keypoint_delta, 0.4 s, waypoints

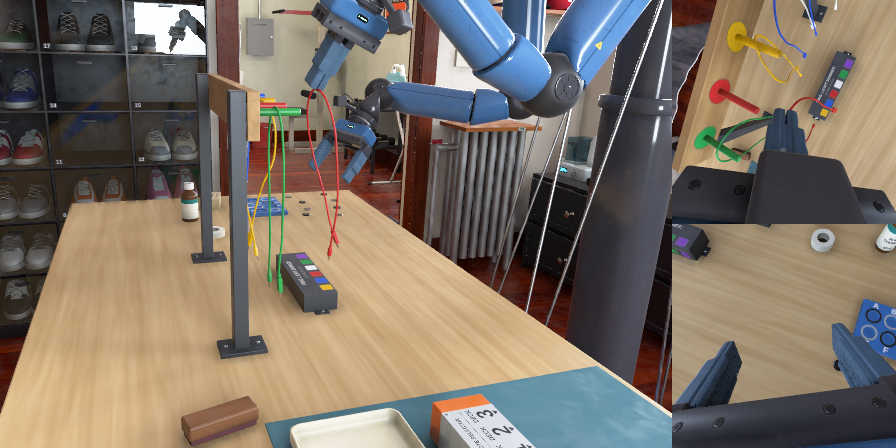R -4 277 1334, -50 75 -44, -74 -11 66, 94. L -27 50 889, -49 87 11, 78 38 49, 0. Base. Camera 407, 1 29 96, 100 -3 0

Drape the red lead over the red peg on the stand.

R500500500 L500500500497499498504502502 B500500500
